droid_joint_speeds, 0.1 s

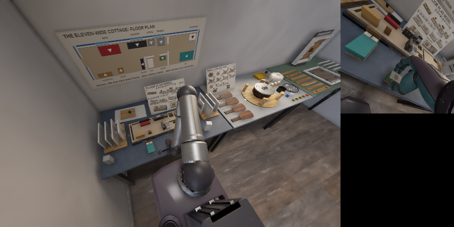R joints 19 78 12 129 1 -63 -18, 363 4 37, 0 0 -100, 100 -5 0, 36, tips 15 22 124, 23 73 125, 6 73 125, -10 40 66, -21 39 60. Torso joints 882. Base. Camera 13 126 943, 58 -22 -78, -36 -93 0

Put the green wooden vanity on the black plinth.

[0.00, 0.03, -0.01, -0.02, -0.01, -0.01, 0.01, 0.62, 0.000, 0.000, 0.000, 0.000, 0.000, 0.000, 0.000, 0.000, 0.000, 0.000, 0.000, 0.000, 0.000, 0.000, 0.000, 0.000, 0.000, 0.000, 0.00]
